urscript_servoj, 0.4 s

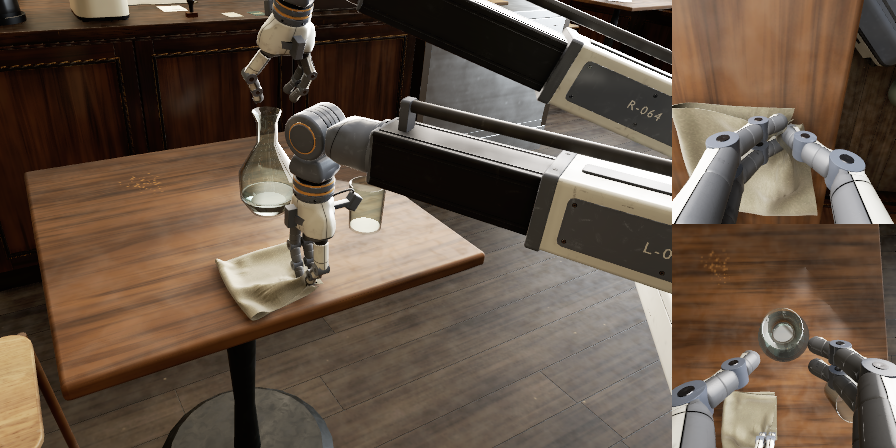R joints -2 108 252 -17 -91 132, 762 -220 985, 29 -28 -91, -68 -73 1, 45, tips 0 -32 145, 12 30 147, -12 31 146. L joints -18 91 183 2 -87 -28, 636 -29 762, 5 -5 -100, -70 71 -7, 0, tips 0 6 146, 12 -5 147, -12 -5 148. Torso joints 491. Camera 420 653 1269, 22 -84 -50, -96 -27 4
servoj([-0.0302, 1.8870, 0.252, -0.2948, -1.5823, 2.2996]) # right
rq_move(164) # right
set_thumb([0.000, -0.032, 0.145]) # right
set_index([0.012, 0.030, 0.147]) # right
set_middle([-0.012, 0.031, 0.146]) # right
servoj([-0.3134, 1.5817, 0.183, 0.0369, -1.5195, -0.4838]) # left
rq_move(255) # left
set_thumb([0.000, 0.006, 0.146]) # left
set_index([0.012, -0.005, 0.147]) # left
set_middle([-0.012, -0.005, 0.148]) # left
set_torso([0.491])

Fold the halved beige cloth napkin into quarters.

rq_move(163) # right
set_thumb([0.000, -0.031, 0.145]) # right
set_middle([-0.012, 0.030, 0.146]) # right
servoj([-0.3134, 1.5795, 0.182, 0.0371, -1.5179, -0.4836]) # left
rq_move(245) # left
set_thumb([0.000, 0.016, 0.145]) # left
set_index([0.012, -0.016, 0.147]) # left
set_middle([-0.012, -0.015, 0.147]) # left
